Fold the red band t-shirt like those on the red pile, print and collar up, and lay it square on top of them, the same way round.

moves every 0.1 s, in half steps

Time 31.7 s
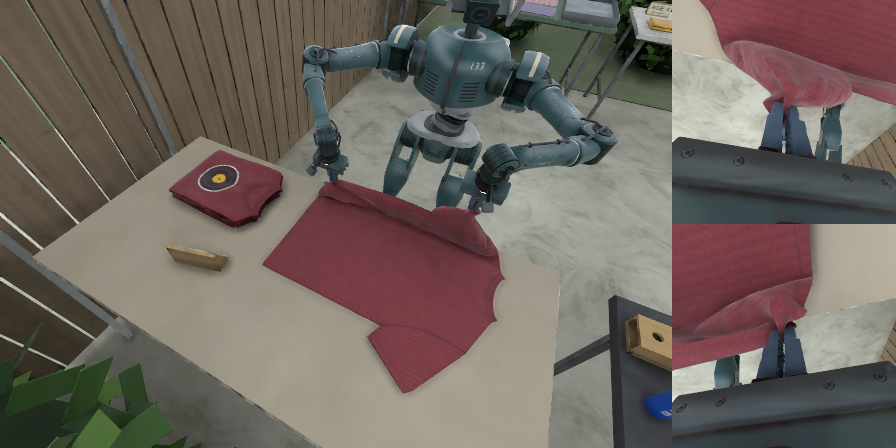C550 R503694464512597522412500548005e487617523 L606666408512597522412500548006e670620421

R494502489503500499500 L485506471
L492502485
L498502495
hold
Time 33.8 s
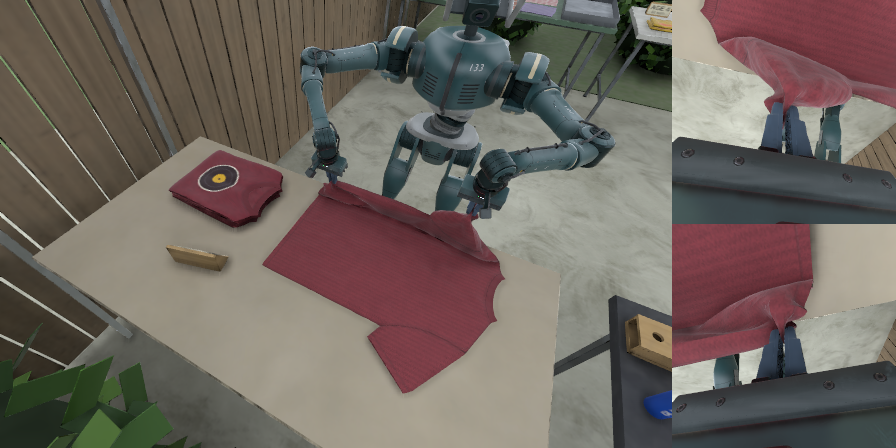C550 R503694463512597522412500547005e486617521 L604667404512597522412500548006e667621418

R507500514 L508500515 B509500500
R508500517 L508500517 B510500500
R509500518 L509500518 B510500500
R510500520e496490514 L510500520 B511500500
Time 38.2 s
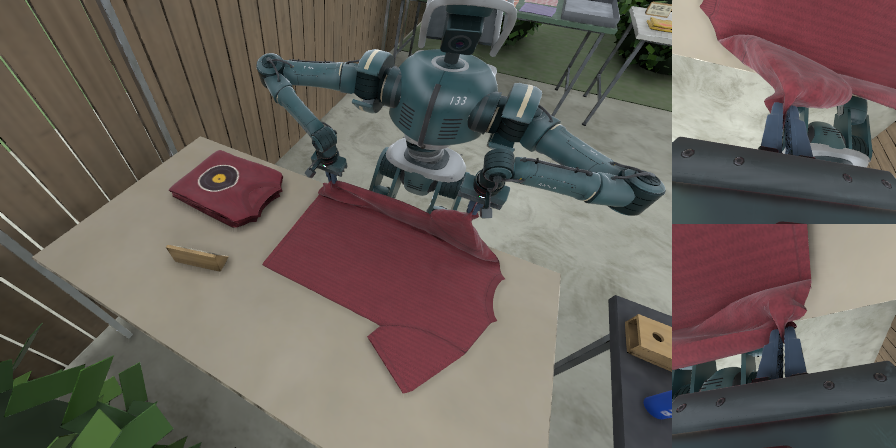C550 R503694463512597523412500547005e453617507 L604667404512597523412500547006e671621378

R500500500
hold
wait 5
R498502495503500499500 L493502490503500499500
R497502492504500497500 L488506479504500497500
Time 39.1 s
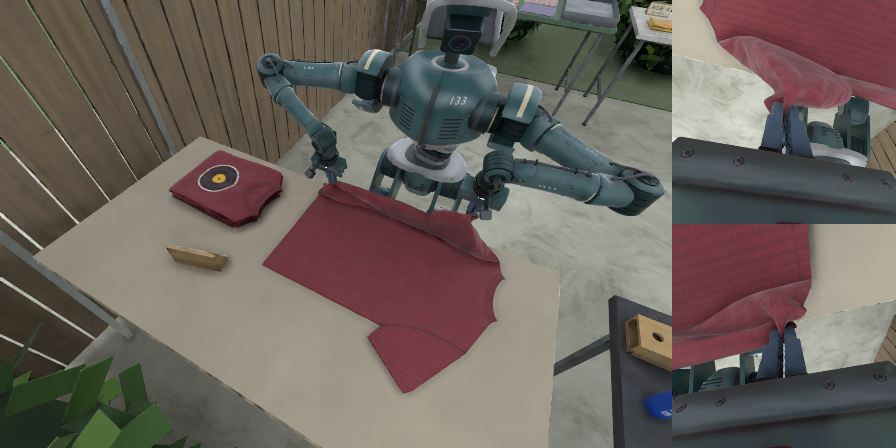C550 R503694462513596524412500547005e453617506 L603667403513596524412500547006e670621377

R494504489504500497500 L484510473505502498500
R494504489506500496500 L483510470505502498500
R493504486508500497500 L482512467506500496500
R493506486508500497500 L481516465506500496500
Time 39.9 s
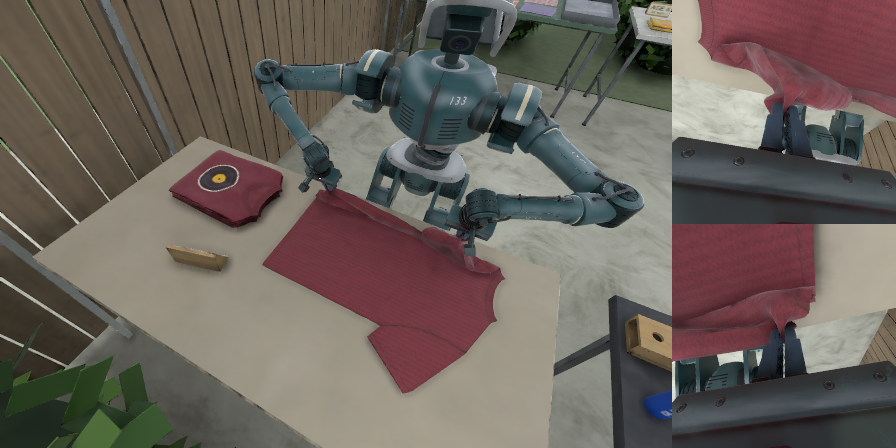C550 R500697456519592535412500547005e453618497 L594676387519592535412500547006e660626373

R492512483509500495500 L479536464509500495500
R493514486509500495500 L479538464509500495500
R493514486509500495500 L481542465507500494500
R493516486509500495500 L482544467507500494500
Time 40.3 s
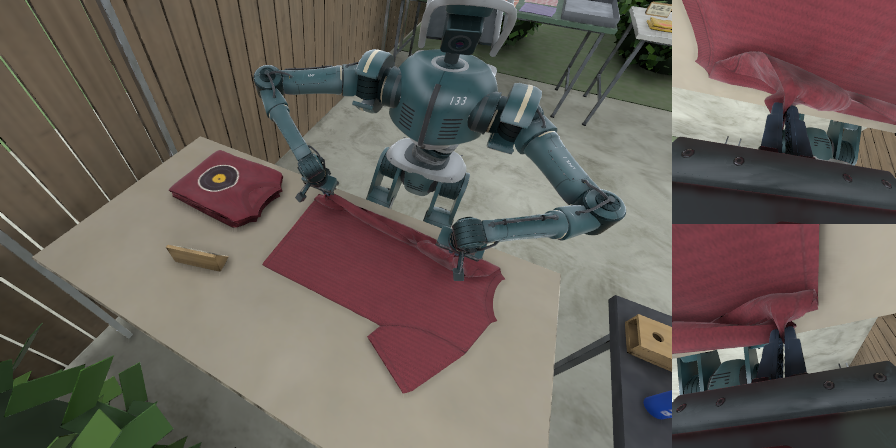C550 R498700453522589541412500547005e453619491 L590684379523588541412500547006e652630371

R493516488509500495500 L483546470509500495500
R493516490509500495500 L485546475508500497500e465516495
R495516491509500495500 L488546479508500497500
R495516491509500495500 L489546482506500496500
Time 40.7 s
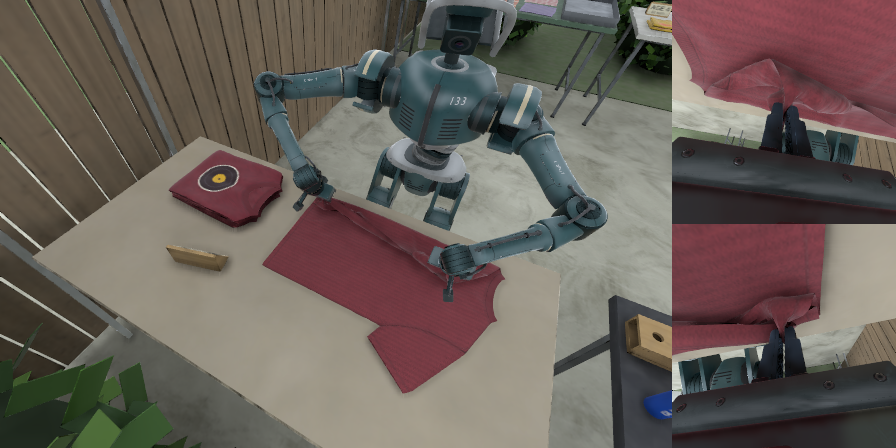C550 R497704451526585547412500547005e454622485 L587694374525584548412500547006e644635369

R497516492509500495500 L492546485507500494500
R497516492508500497500e506504472 L493542488506500496500
R498514495508500497500 L493538490506500496500
R498512495506500496500 L495534491505500498500
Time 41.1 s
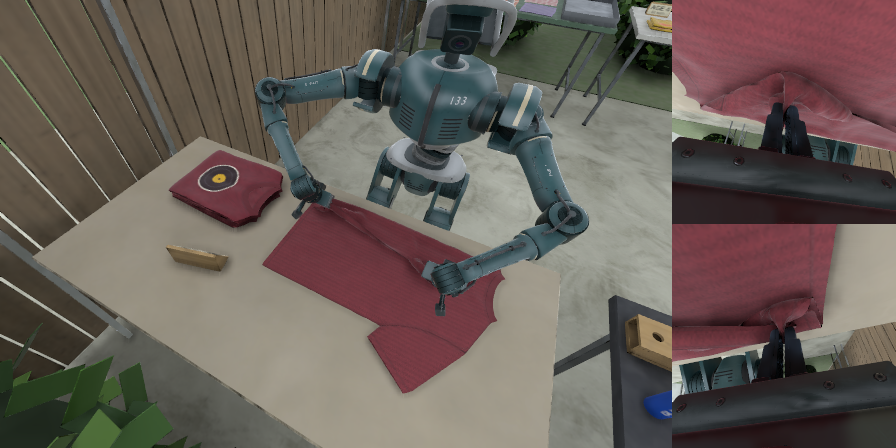C550 R496707449528581552412500548005e455623480 L585703372528581552412500547006e638639370

R499512497504500495500 L497532496505500498500
R499510497504500497500 L497526496504500497500
L499516497
L500506500
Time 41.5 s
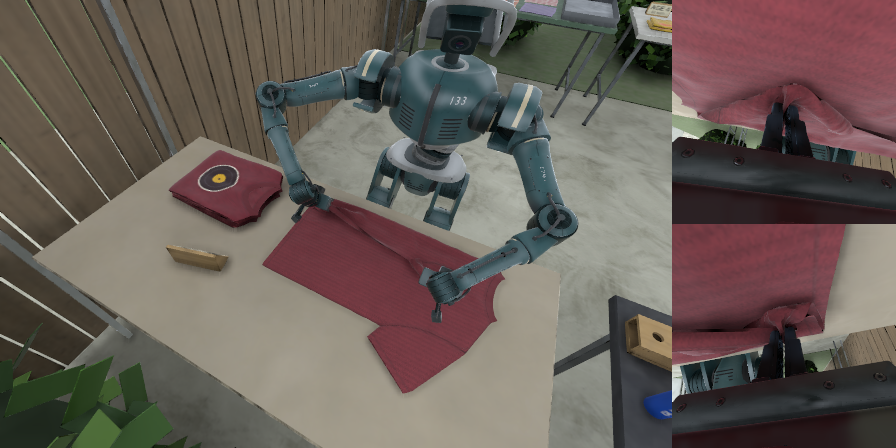C550 R496709449529579554412500548005e456625478 L585708371529579554412500547006e634643371

hold
hold
hold
R500494504499498502500 L501484503499500502500
R501488507496498503500 L504466506496500503500
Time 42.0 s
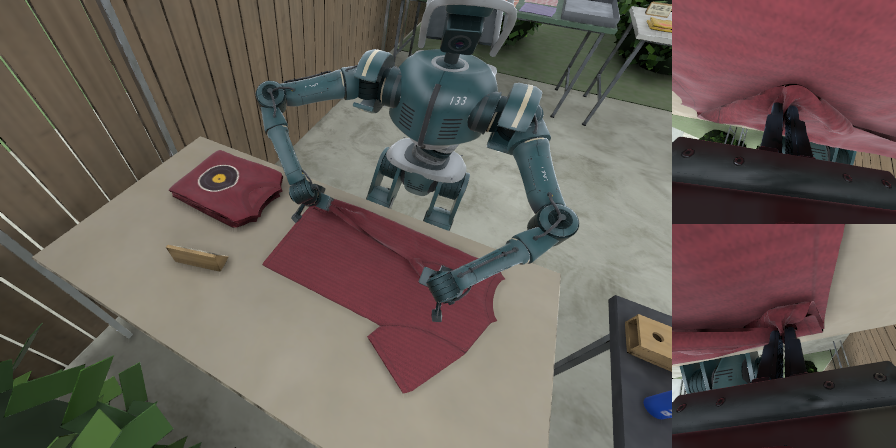C550 R496709449529579554412500547005e456624478 L585707371529579554412500547006e635642370

R504484511496500503500 L506454511495500502500
R506482511494500504500 L507450514495500502500
R506482511494500504500 L509446519494500504500
R508482515494500504500 L512444526494500504500e538468498
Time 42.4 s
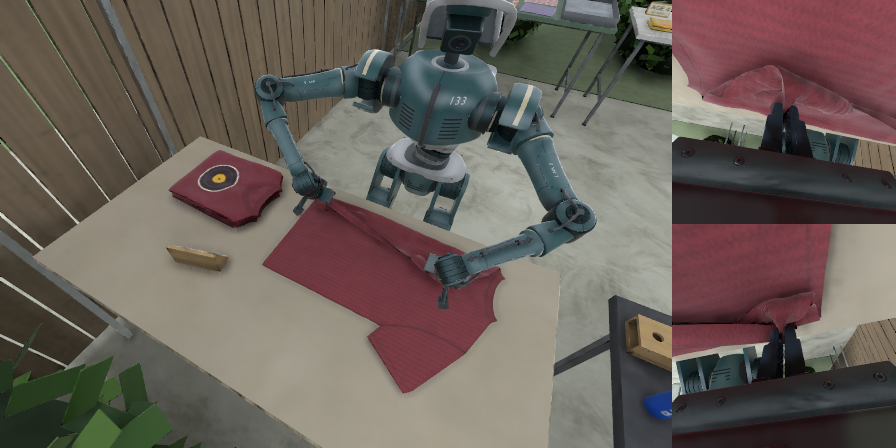C550 R497705451527582551412500547005e455622483 L586698373527582550412500547006e642637370

R509482518491500505500 L516442532494498504500
R510482520491500505500 L518442537493498506500
R510484522491500505500 L522444543493500506500
R511486523491500505500 L524446549491500505500
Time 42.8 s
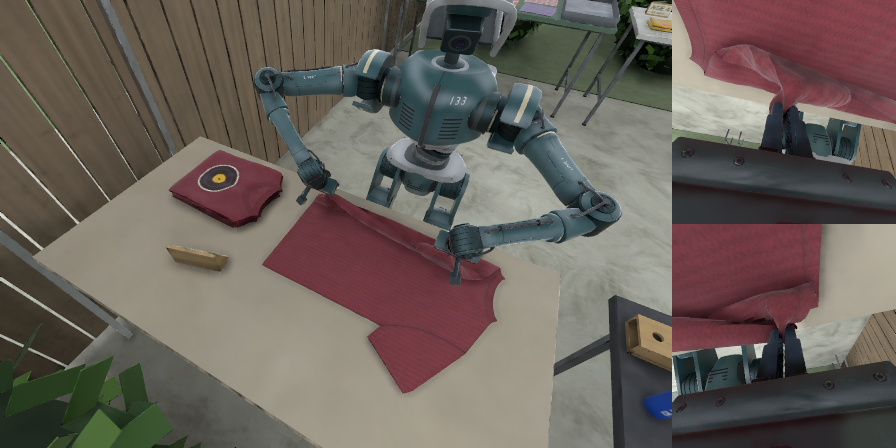C550 R499701455524586546412500547005e453620490 L590685381524586545412500547006e652631370

R513488524492500503500 L526452554491500505500
R512490526491500505500 L527458555494500504500
R512494526493500506500 L528466557494500504500
R513496524493500506500 L530472558494500504500
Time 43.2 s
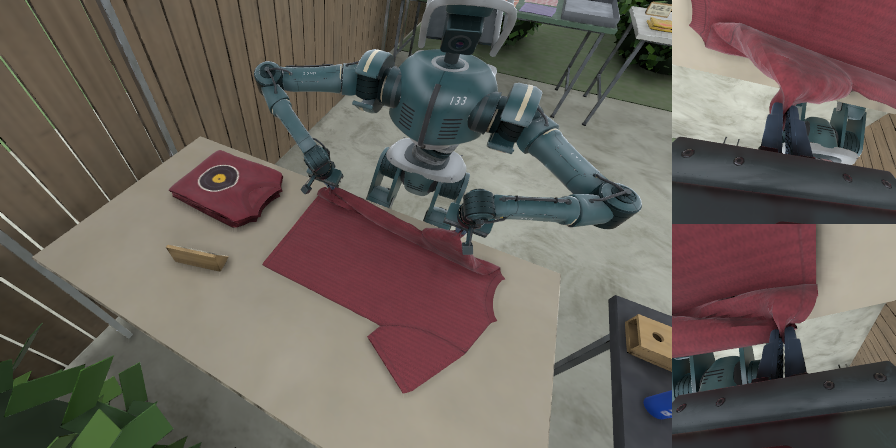C550 R502699461521590539412500547005e453619497 L596675393521590539412500547006e661627373

R512500521492500503500 L531478556494500504500
R510502520492500503500 L527484555494500504500
R507502519494500504500 L526492549494500504500e521486512
R508502517494500504500 L522496543494500504500
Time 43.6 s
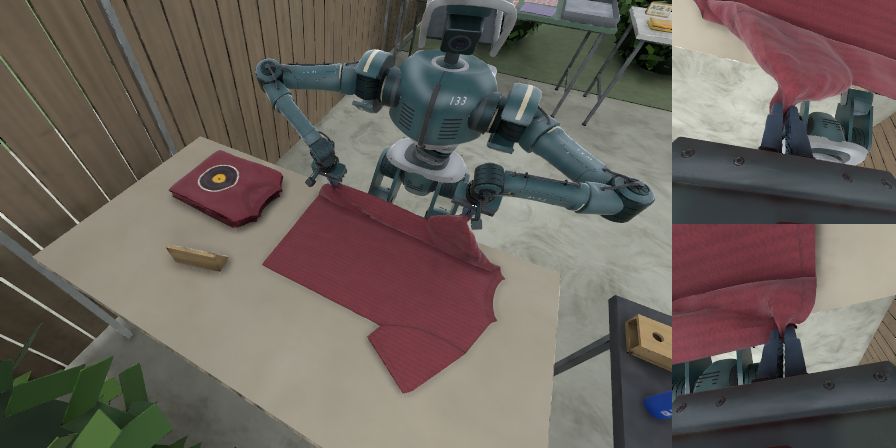C550 R504699465518592534412500547005e453619503 L602671405518592534412500547006e667624376

R507504512495500502500e499498511 L520498538496500503500
R507504510496500503500 L516500532496500503500
L509500518
R501500503 L504500506
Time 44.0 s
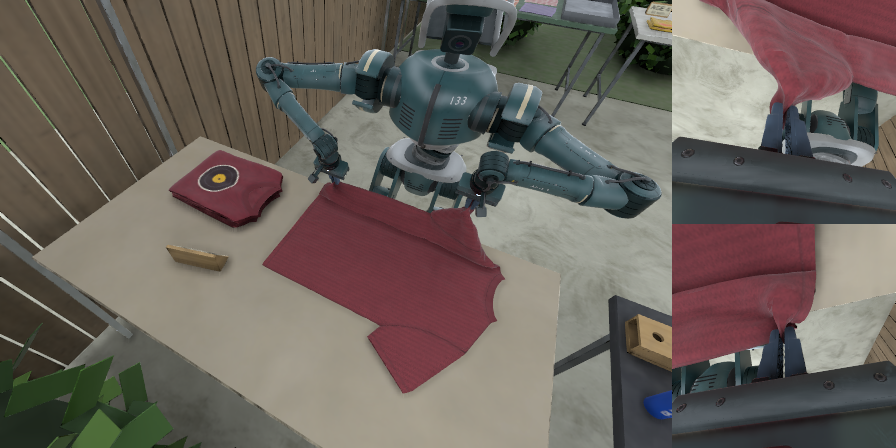C550 R506700468516594531412499547005e453619504 L606671413516594530412500547006e671623377

hold
hold
hold
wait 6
R503502504503500499500 L502500505504500497500
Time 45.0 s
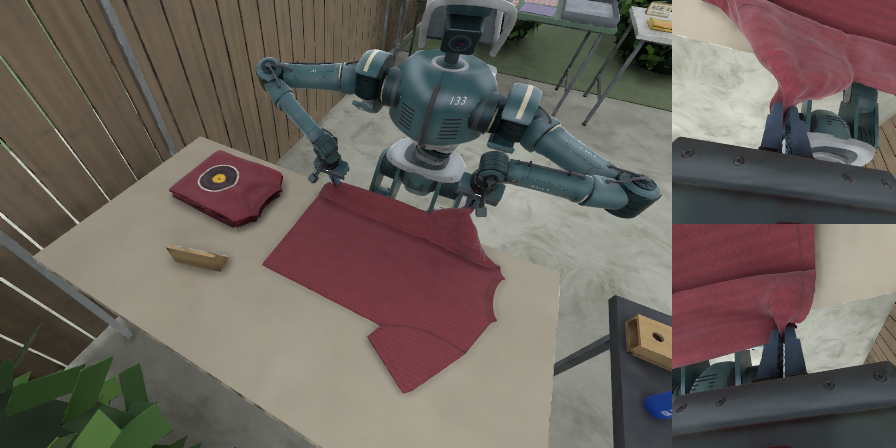C550 R506699468516594531412499547005e453619504 L607671413516594530412500547006e671623378

R505504509506500496500 L507500514510500493500
R505504513509500495500 L511500518515500492500
R507504514510500493500 L512500521515500492500
R510506516512500493500 L515502525518500491500
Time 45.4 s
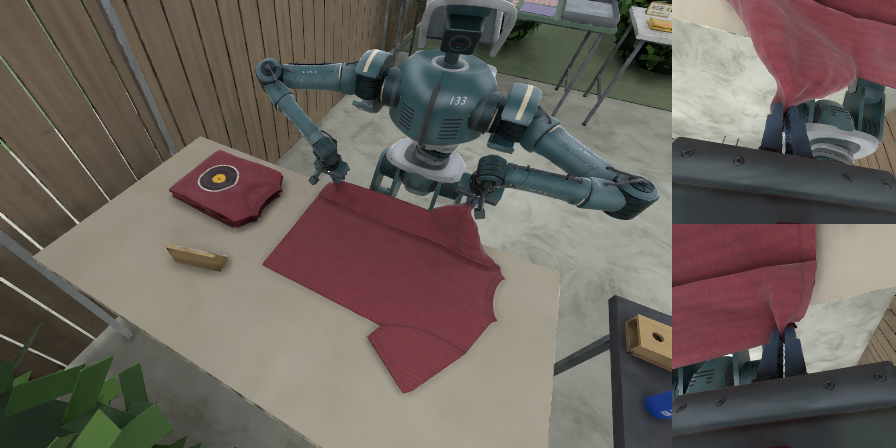C550 R507700470519591536412500547005e453620504 L609671417521590539412500547006e670625377

R509508518514500493500 L518504528518502489500
R509506518514500493500e499512493 L518504528518502489500
R509506518513500491500e502518496 L519506531519500491500
R509506518513500491500 L519506531518500491500
